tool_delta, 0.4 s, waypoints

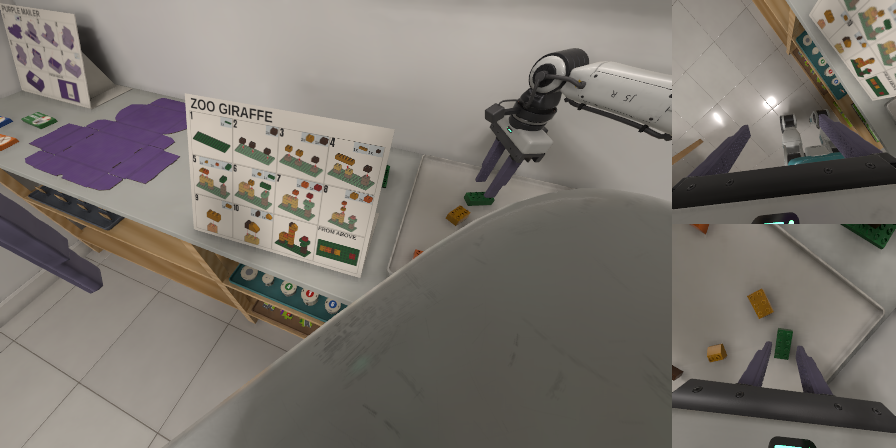R 376 435 469, 0 100 0, -4 0 100, 45. L -277 203 61, 0 100 0, 80 0 60, 128. Base. Head -37 52. Camera 499, 0 78 62, 100 0 0

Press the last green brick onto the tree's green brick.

R498499513500500500500 L500500501 E500500
